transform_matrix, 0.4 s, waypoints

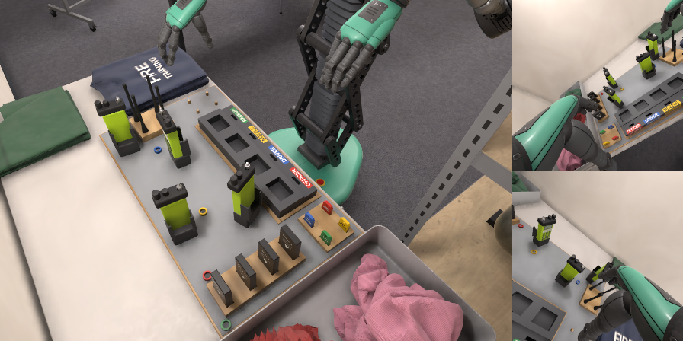R 571 21 286, 0 0 -100, 100 0 0, 96, tips 15 -12 123, 21 106 124, 4 106 125, -13 107 122, -28 104 102. L 400 377 369, 0 0 -100, -100 -1 0, 96, tips 15 12 123, 21 -106 124, 4 -106 125, -13 -107 122, -28 -104 102. Base. Camera 889 743 786, -36 -50 -79, -81 59 0
right matrix: 0.000 1.000 0.001 0.571 1.000 0.000 -0.001 0.021 -0.001 0.001 -1.000 0.286; gripper: 0.096; thumb: 0.015 -0.012 0.123; index: 0.021 0.106 0.124; middle: 0.004 0.106 0.125; ring: -0.013 0.107 0.122; little: -0.028 0.104 0.102
left matrix: 0.008 -1.000 0.001 0.400 -1.000 -0.008 -0.002 0.377 0.002 -0.001 -1.000 0.369; gripper: 0.096; thumb: 0.015 0.012 0.123; index: 0.021 -0.106 0.124; middle: 0.004 -0.106 0.125; ring: -0.013 -0.107 0.122; little: -0.028 -0.104 0.102
base: 0.000 0.000 0.000

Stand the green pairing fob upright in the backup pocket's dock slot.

right matrix: 0.000 1.000 -0.001 0.572 1.000 0.000 0.000 0.020 0.000 -0.001 -1.000 0.285
left matrix: -0.001 -1.000 0.000 0.401 -1.000 0.001 0.000 0.376 0.000 0.000 -1.000 0.368
base: 0.071 -0.026 -0.009
